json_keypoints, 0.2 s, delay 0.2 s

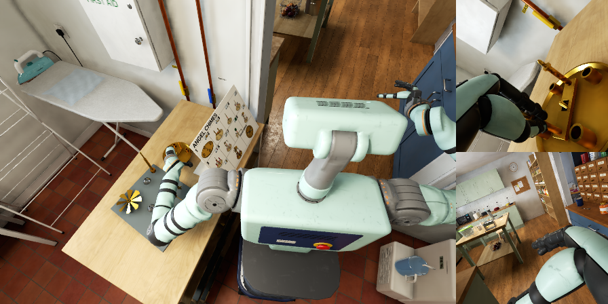R 435 -324 1301, 71 60 -37, 65 -76 3, 81, tips 13 -10 103, 18 89 104, 3 90 105. L 341 557 917, 26 28 -92, -84 -40 -36, 0, tips 13 -33 104, 20 -43 106, 4 -46 105. Base. Camera -234 143 1871, 54 11 -83, 11 -99 -6
{"right": {"points": [349.8, -395.1, 1345.6, 402.7, -285.4, 1299.9, 468.1, -361.8, 1302.9], "thumb": [12.6, -10.3, 103.3], "index": [17.8, 89.0, 104.3], "middle": [3.4, 89.6, 105.3]}, "left": {"points": [310.0, 522.9, 1028.3, 332.6, 552.7, 913.8, 349.5, 560.7, 921.0], "thumb": [12.7, -32.9, 104.4], "index": [20.2, -43.1, 105.9], "middle": [4.4, -46.5, 105.1]}, "base": [0.0, 0.0, 0.000]}

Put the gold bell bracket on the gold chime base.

{"right": {"points": [349.9, -395.0, 1345.7, 402.8, -285.3, 1299.9, 468.2, -361.6, 1303.0]}, "left": {"points": [314.7, 528.1, 1030.3, 334.3, 554.0, 914.3, 351.3, 562.3, 920.8], "thumb": [14.8, -45.6, 99.9], "index": [18.7, -38.4, 104.3], "middle": [4.8, -38.1, 101.2]}, "base": [0.1, 0.0, 0.000]}
